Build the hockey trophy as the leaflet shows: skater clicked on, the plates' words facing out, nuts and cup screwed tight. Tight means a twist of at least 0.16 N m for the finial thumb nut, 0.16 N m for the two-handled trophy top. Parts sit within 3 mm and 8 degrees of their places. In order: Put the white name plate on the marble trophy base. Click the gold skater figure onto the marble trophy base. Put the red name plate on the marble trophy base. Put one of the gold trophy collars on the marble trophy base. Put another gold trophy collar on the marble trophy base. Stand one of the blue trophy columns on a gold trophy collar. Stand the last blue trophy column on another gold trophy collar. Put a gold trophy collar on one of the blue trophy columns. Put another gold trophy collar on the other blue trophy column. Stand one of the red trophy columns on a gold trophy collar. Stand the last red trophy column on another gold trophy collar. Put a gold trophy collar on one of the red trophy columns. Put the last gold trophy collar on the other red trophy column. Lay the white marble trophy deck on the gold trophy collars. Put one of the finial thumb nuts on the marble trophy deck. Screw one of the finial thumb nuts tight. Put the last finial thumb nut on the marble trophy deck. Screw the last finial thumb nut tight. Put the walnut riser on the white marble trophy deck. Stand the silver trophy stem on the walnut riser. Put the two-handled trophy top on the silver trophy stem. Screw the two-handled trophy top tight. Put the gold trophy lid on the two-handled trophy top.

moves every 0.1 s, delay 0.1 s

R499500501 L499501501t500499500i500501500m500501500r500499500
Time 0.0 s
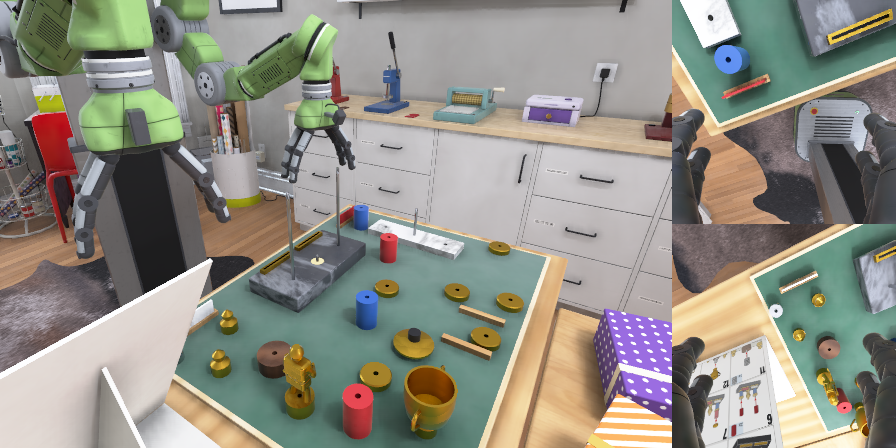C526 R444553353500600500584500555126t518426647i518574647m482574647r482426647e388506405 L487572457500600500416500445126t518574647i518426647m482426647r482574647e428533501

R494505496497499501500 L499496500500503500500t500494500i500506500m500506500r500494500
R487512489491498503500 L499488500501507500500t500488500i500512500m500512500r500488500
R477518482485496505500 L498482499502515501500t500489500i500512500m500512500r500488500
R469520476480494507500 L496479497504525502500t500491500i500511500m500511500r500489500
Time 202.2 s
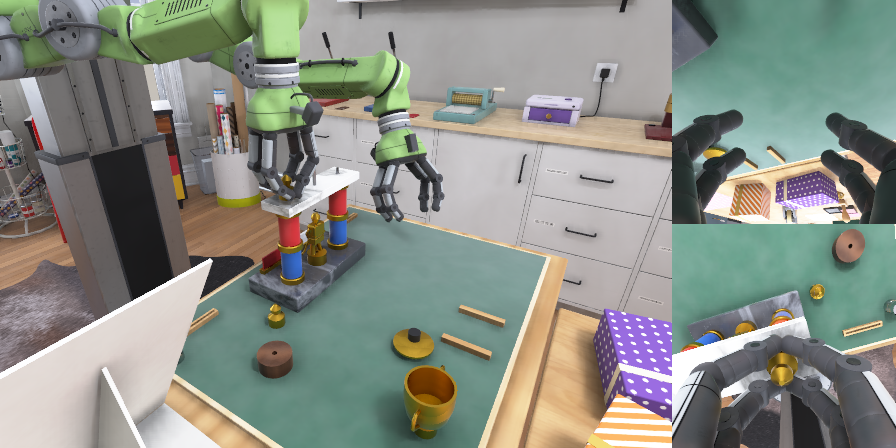C526 R477558391500600499423500436000t519493646i518505646m482505645r482497645e404502417 L532581421520590462589500546068t518542646i518458646m482458647r482542646e455522488

hold
R499500502500498500500t499508497
R499500502500495500500t499504498i500494496m500494496r500505497
R499501502500481500500t499497500i500504499m500504499r500495500
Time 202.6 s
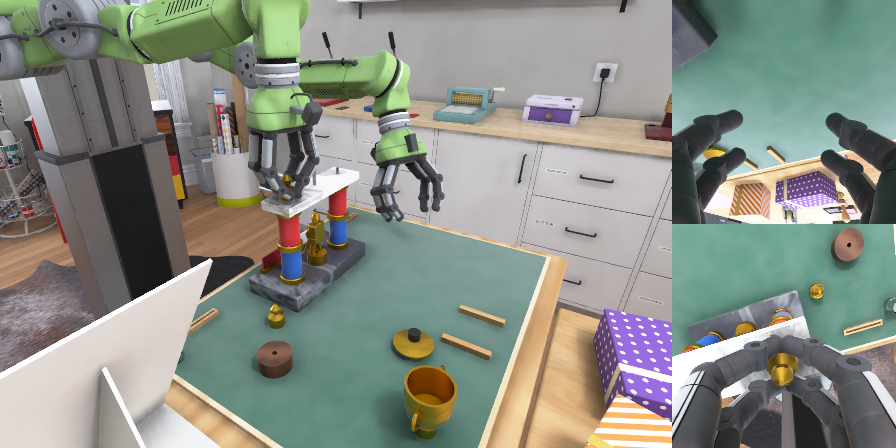C526 R477558391500600499424499436000t519493646i518505646m482505646r482497645e404501417 L532581421520590462589500546068t518542646i518458646m482458647r482542646e455522488

R499501502500466500500t500492501i500510501m500511501r500488502
R498500502501454500500t500491501i500510501m500513502r500487502e502510498 Le502498499
R498500501501446500500t500492501i500509501m500512502r500488502
R499501500500443500500t500497500i500507501m500505501r500495501
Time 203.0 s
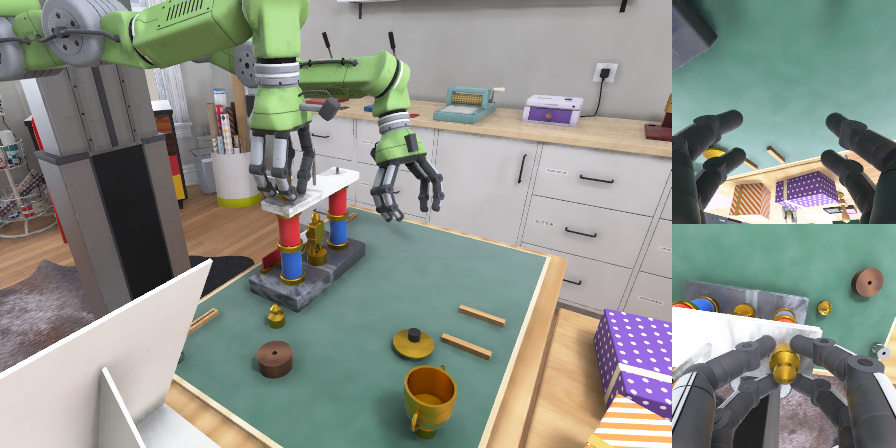C526 R477558391500600500469500405013t519485647i518514646m482514646r482486646e404504417 L532581421520590462589500546068t518542646i518458646m482458647r482542646e455521488

R499500500500444500500i500502500m500501500r500499500
R499501500500444500500t500501500i500499500m500499500
R499501500500443499500
R499501500500443500500m500499500r500501500
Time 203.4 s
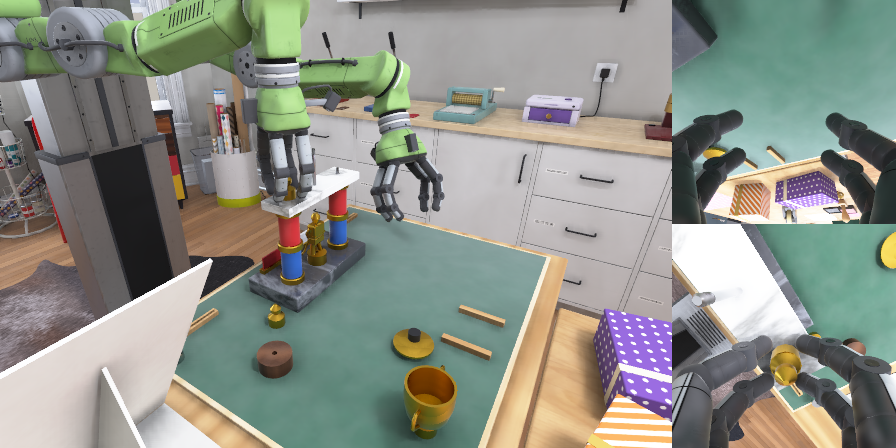C526 R477558391500600500552500414018t519484647i518517647m482517647r482483647e405508416 L532581421520590462589500546068t518542646i518458646m482458647r482542646e455521488

R499500500500444500500
R499500500500444500500
R499500500500444500500
R499501501500444500500
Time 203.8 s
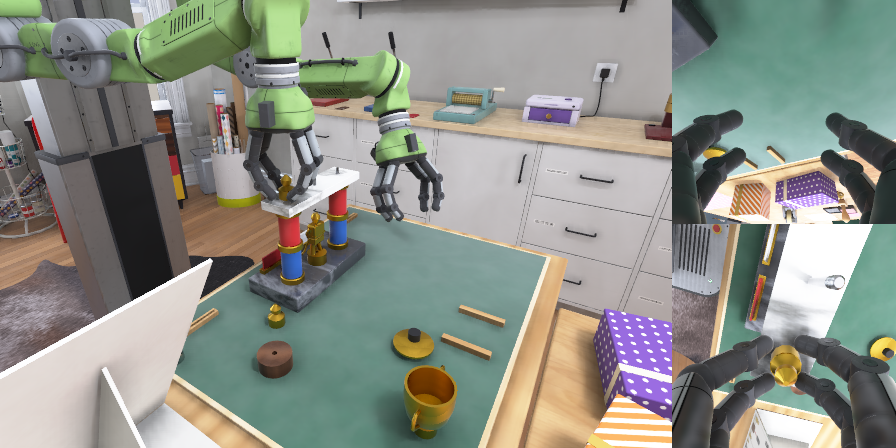C526 R477558391500600500599500483016t519484647i518516647m482516647r482484647e405512416 L532581421520590462589500546068t518542646i518458646m482458647r482542646e455521488

R498501501500444500500
R498501501500443500500
R499500500500443500500
R499500500500444500500
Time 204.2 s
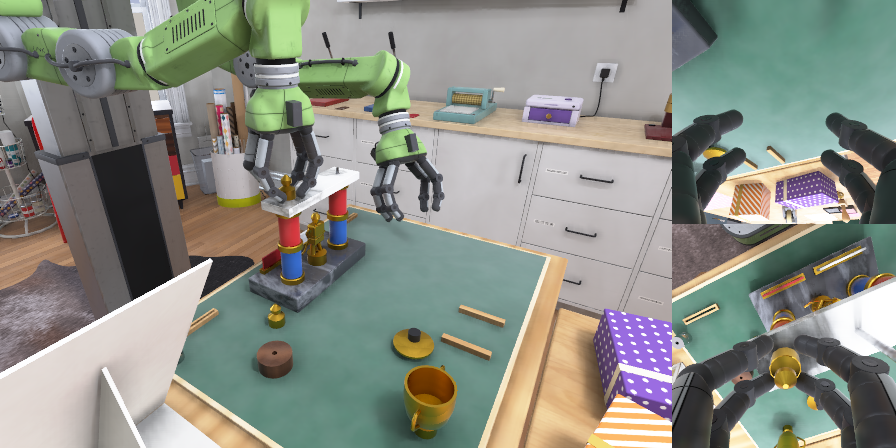C526 R477558391500600501577500564016t519484647i518516647m482516647r482484647e406515416 L532581421520590462589500546068t518542646i518458646m482458647r482542646e455521488

R499501500500444500500
R499501500500443500500e503500499
R499500501500444500500e503497500
R499500501500444500500e501498500
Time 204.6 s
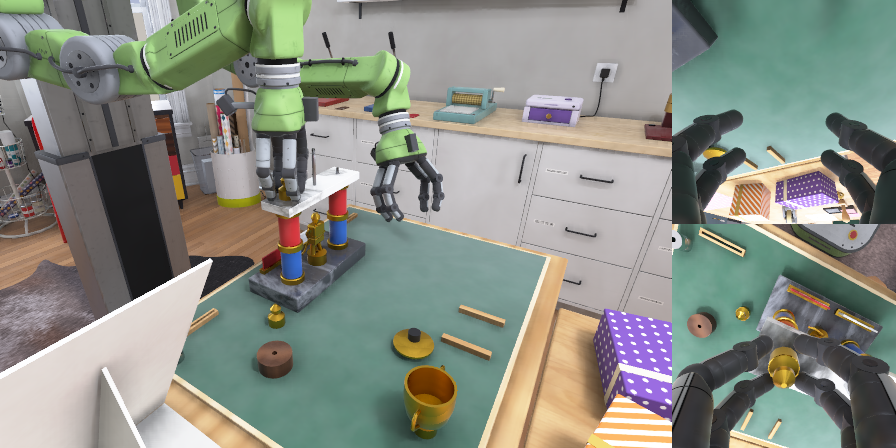C526 R477558391499600501502500600016t519484647i518516647m482516647r482484647e407517415 L532581421520590462589500546068t518542646i518458646m482458647r482542646e455521488

R499501501500443500500e501499500
R499500500500444499500e501499500
R499501500500444499500e501500500
R498501500499443500500
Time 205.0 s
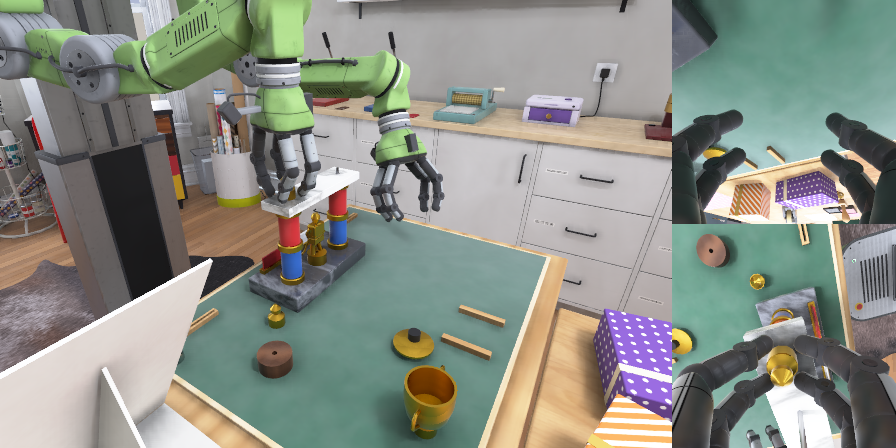C526 R477558391500600500426500567016t519484647i518516647m482516647r482484647e407517416 L532581421520590462589500546068t518542646i518458646m482458647r482542646e455521488

R498500501499443500500e501498500 Le502500499
R499500501500444500500
R499501501500447500500
R499501500500467500500
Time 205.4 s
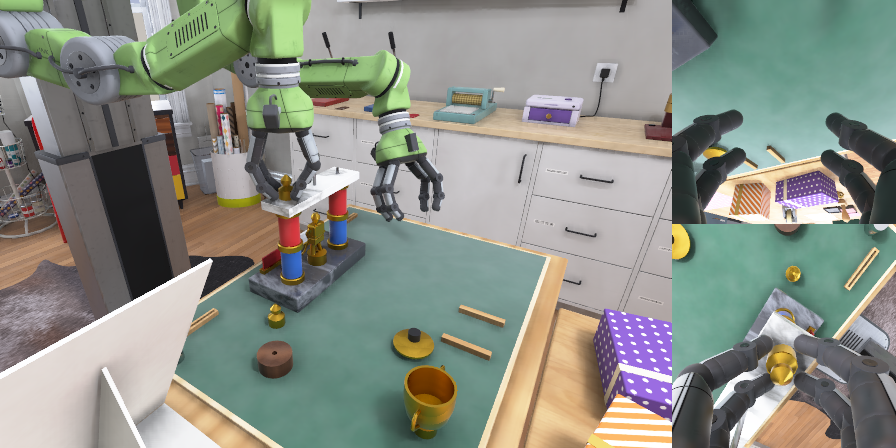C526 R477558391500600499401500489016t519484647i518516647m482516647r482484647e407518416 L532581421520590462589500546068t518542646i518458646m482458647r482542646e455521488

R499500500500489500500
R499500500
hold
Rt500503500i500497500m500497500r500503500
Rt500505500i500495500m500495500r500505500
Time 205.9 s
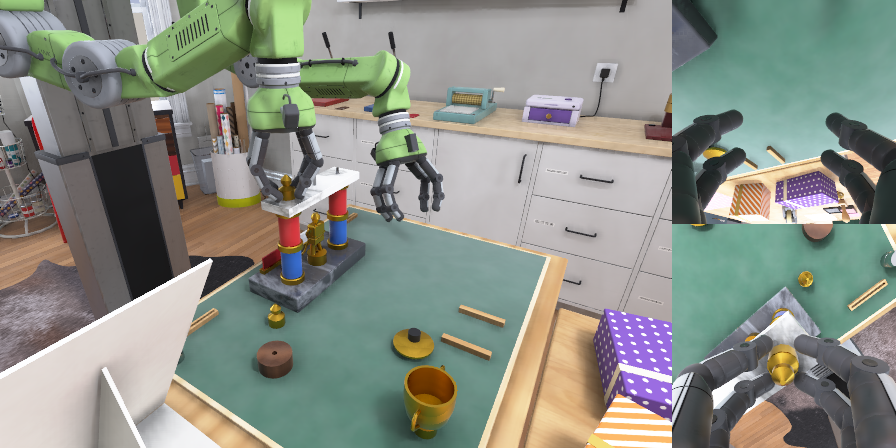C526 R477558391500600499405499470016t519484647i518516647m482516647r482484647e407519416 L532581421520590462589500546068t518542646i518458646m482458647r482542646e455521488

R499500500500502500500t500505500i500495500m500495500r500505500
R499501500500503500500t500505500i500495500m500495500r500506500
R499501501500505499500t500505500i500495500m500495500r500506500
R498500501500518499500t500505500i500495500m500495500r500506500
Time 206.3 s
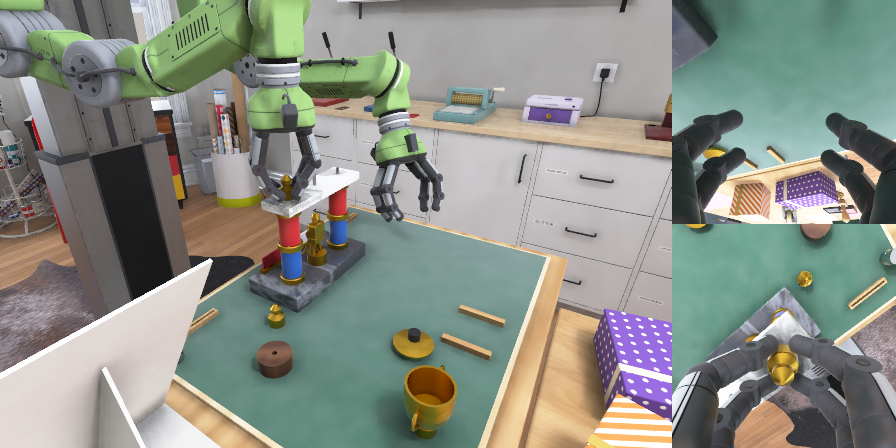C526 R477558391500600499404499472006t519489647i518511647m482511647r482489647e408519416 L532581421520590462589500546068t518542646i518458646m482458647r482542646e455521488

R498500500500533500500t500505500i500495500m500495500r500505500
R498501500500546500500t500503498i500497498m500497498r500503498
R498501501500553500500t499506497i500493496m500493496r500508496
R498501501500555500500t499511495i500487494m500485493r500515493
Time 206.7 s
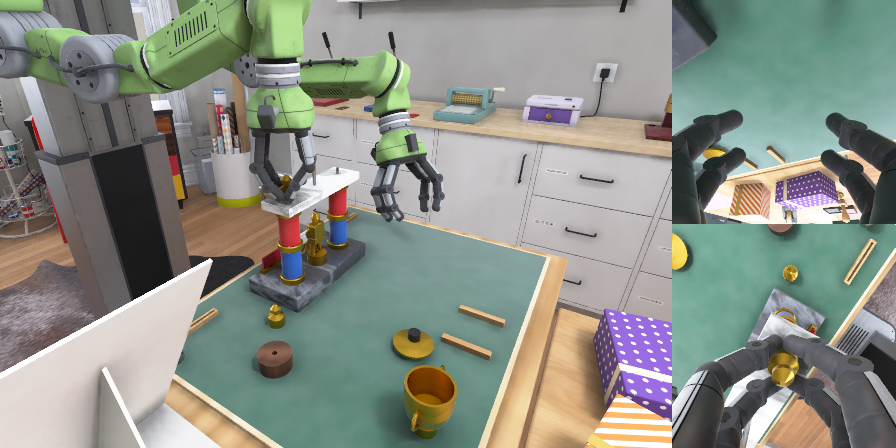C526 R477558391500600499402500517000t519493647i518507647m482508647r482494647e407517416 L532581421520590462589500546068t518542646i518458646m482458647r482542646e455521488

R499500500500556500500i500486494
R499500500500557500500i500487495
R498500500500557500500
R498500500500556500500t500510495
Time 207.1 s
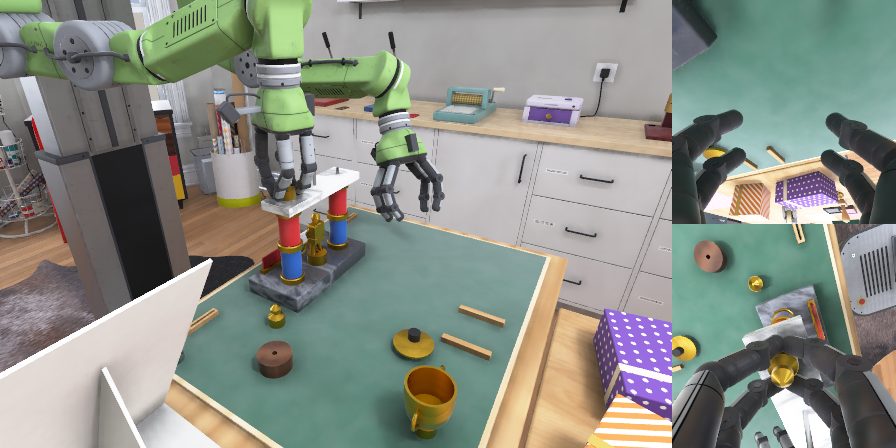C526 R478558391499600500448500585000t519494647i518505646m482506646r482495646e406512416 L533581421520590462589500546068t518542646i518458646m482458647r482542646e455521488

R498500500500556500500r500514493
R498500500500556500500
R497501500500556500500e500493499
R497500500500556500500
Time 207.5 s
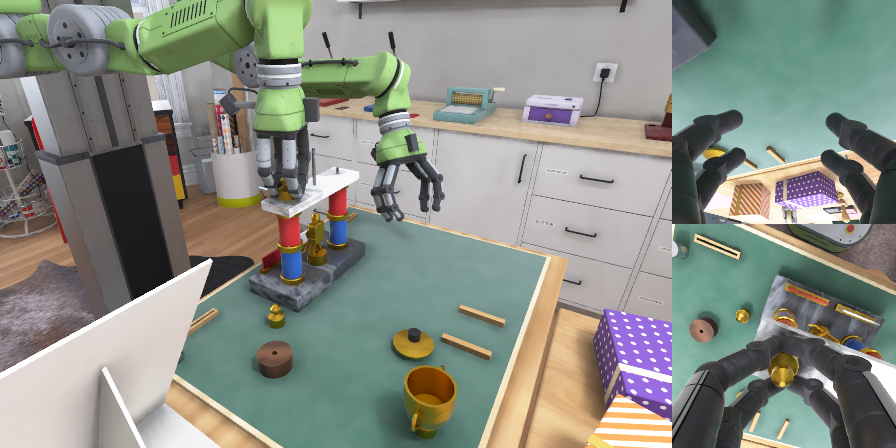C526 R478558391499600500530500595000t519494647i518505646m482506646r482495647e405507416 L533581421520590462589500546068t518542646i518458646m482458647r482542646e455521488

R497500500500556500500
R497501501500557500500
R497500501500557500500e500496499
R497500501500556500500e501501499
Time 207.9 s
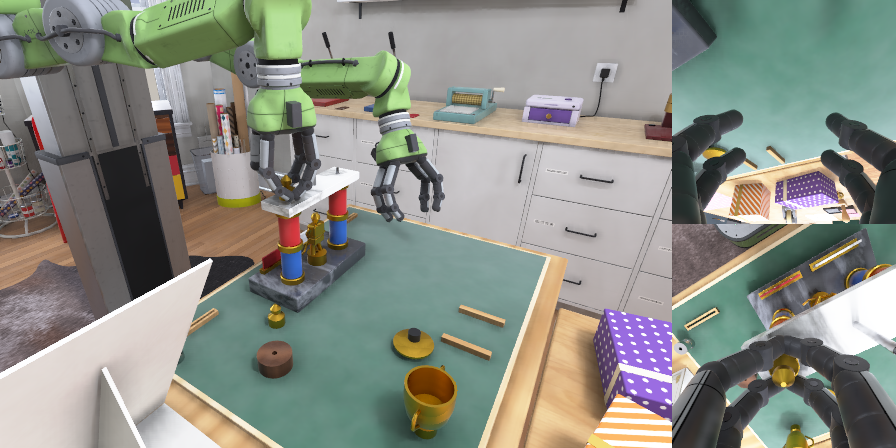C526 R478558391500600500592500539000t519497645i518503646m482507646r482496646e404503416 L533581421520590462589500546068t518542646i518458646m482458647r482542646e455521488

R498500501500556499500e501500499
R498500501500556500500e501499499
R498500501500556500500
R498500501500556500500e501500499 Le502498499
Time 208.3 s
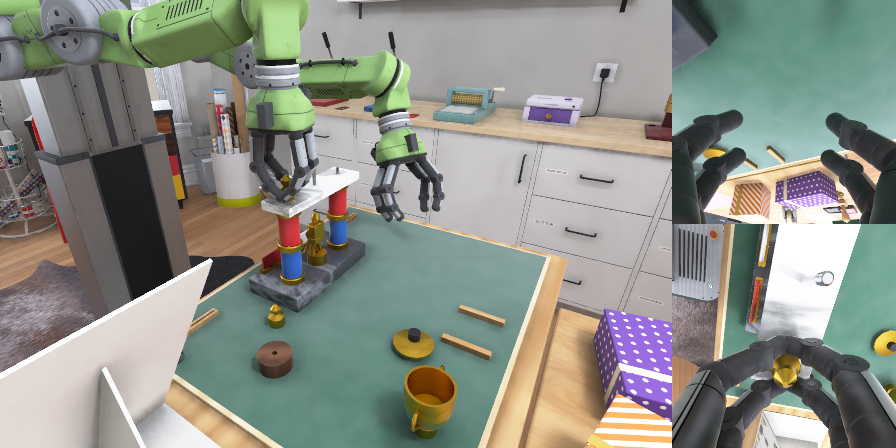C526 R477558391500600501590500457000t519497645i518504646m482505646r482499645e404503416 L532581421520590462589500546068t518542646i518458646m482458647r482542646e455522488

R498500501500557500500
R498500500500557500500e502501499 Le502498499
R498500500500556500500e502501499
R498500501500556500500e502500500
